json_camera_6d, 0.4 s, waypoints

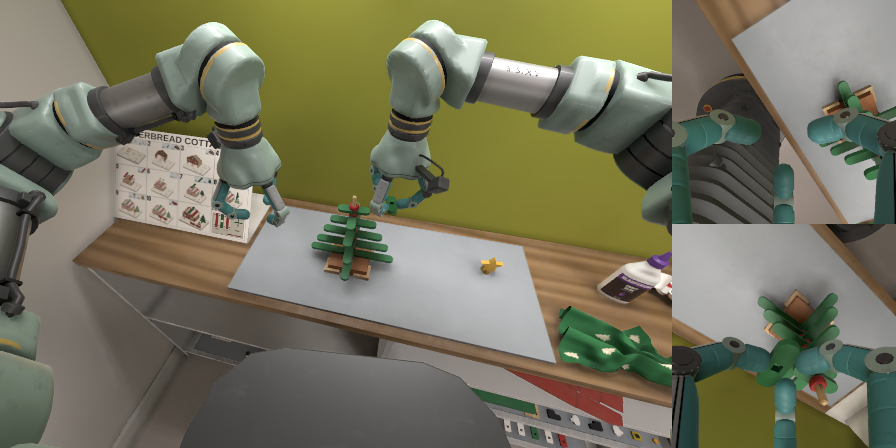R 98 -34 514, -5 69 72, -99 -10 2, 22, tips 0 -21 132, 15 10 131, -14 10 131. L -134 -18 497, 0 69 72, 22 -70 68, 42, tips 0 29 132, 25 -14 132, -25 -15 132. Base. Camera 567, 0 -69 -72
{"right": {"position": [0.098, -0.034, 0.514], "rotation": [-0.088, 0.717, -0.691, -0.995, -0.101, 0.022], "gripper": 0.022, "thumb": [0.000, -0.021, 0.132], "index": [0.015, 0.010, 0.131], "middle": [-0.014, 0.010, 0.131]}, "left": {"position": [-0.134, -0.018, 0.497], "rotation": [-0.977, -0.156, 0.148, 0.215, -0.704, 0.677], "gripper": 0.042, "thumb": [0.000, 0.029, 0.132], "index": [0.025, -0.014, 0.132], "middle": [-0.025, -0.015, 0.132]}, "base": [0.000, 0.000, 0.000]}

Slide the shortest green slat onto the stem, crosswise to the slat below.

{"right": {"position": [0.020, -0.082, 0.521], "rotation": [-0.235, 0.703, -0.671, -0.970, -0.218, 0.111], "gripper": 0.006, "thumb": [0.000, -0.015, 0.129], "index": [0.014, 0.004, 0.129], "middle": [-0.015, 0.006, 0.131]}, "left": {"position": [-0.134, -0.018, 0.497], "rotation": [-0.977, -0.156, 0.148, 0.215, -0.704, 0.677], "gripper": 0.041, "thumb": [0.000, 0.030, 0.132], "index": [0.024, -0.014, 0.132], "middle": [-0.024, -0.015, 0.133]}, "base": [0.000, 0.000, 0.000]}
